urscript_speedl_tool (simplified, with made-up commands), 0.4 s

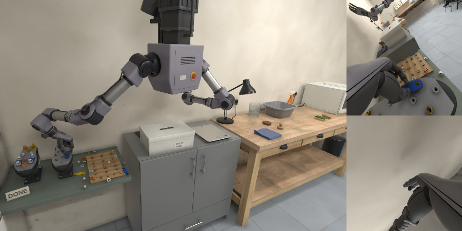R 136 246 1641, 48 -68 55, -87 -41 26, 96, tips 15 -12 123, 26 105 124, 5 106 125, -16 106 122, -40 102 103. L -607 624 1028, 0 100 -3, -85 -2 -53, 0, tips 15 -36 123, 21 -58 124, 5 -45 63, -12 -42 56, -28 -40 51. Base. Camera 813, 1 34 94, 100 -3 0

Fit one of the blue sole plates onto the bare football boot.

right: speedl(in_tool([0.000, 0.000, 0.000, 0.00, 0.00, 0.00]), a=5)
right: rq_move(0)
right: set_thumb([0.000, 0.000, 0.000])
right: set_index([0.000, 0.000, 0.000])
right: set_middle([0.000, 0.000, 0.000])
right: set_ring([0.000, 0.000, 0.000])
right: set_little([0.000, 0.000, 0.000])
left: speedl(in_tool([-0.001, 0.000, 0.016, 0.00, 0.00, 0.00]), a=5)
left: rq_move(254)
left: set_thumb([0.000, 0.000, 0.000])
left: set_index([0.000, 0.000, 0.000])
left: set_middle([0.000, 0.000, 0.000])
left: set_ring([0.000, 0.000, 0.000])
left: set_little([0.000, 0.000, 0.000])
set_base([0.000, 0.000, 0.000])
